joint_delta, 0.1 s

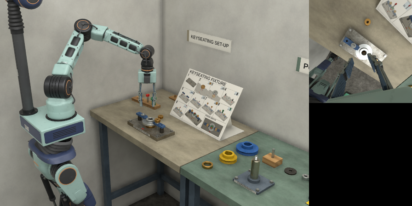R joints -41 54 -75 104 55 70 78, 498 -76 160, -2 0 -100, 78 -63 -1, 54. Torso joints 425. Base. Camera -692 -1642 988, 57 72 -39, 78 -62 -1

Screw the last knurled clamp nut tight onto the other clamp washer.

R536501568425480483319505 T501 B500500500
